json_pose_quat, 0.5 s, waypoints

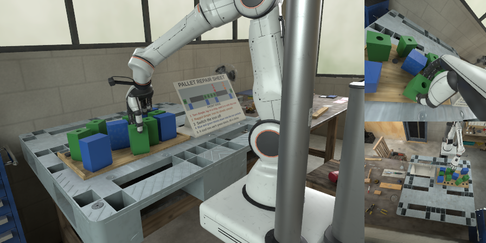R 613 105 1108, 0 0 -100, 94 -33 0, 57, tips 22 26 177, 33 104 178, 9 104 178, -14 57 93, -30 56 84. Base. Camera -249 589 1396, 73 -62 -28, -66 -75 -6
{"arm": {"position": [0.613, 0.105, 1.108], "rotation": [0.001, 0.816, 0.578, 0.000], "gripper": 0.057, "thumb": [0.022, 0.026, 0.177], "index": [0.033, 0.104, 0.178], "middle": [0.009, 0.104, 0.178], "ring": [-0.014, 0.057, 0.093], "little": [-0.030, 0.056, 0.084]}, "base": [0.000, 0.000, 0.000]}

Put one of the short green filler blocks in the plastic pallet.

{"arm": {"position": [0.593, 0.073, 1.152], "rotation": [0.002, 0.858, 0.514, 0.000], "gripper": 0.039, "thumb": [0.023, 0.057, 0.170], "index": [0.032, 0.087, 0.175], "middle": [0.008, 0.087, 0.174], "ring": [-0.014, 0.057, 0.085], "little": [-0.029, 0.057, 0.077]}}
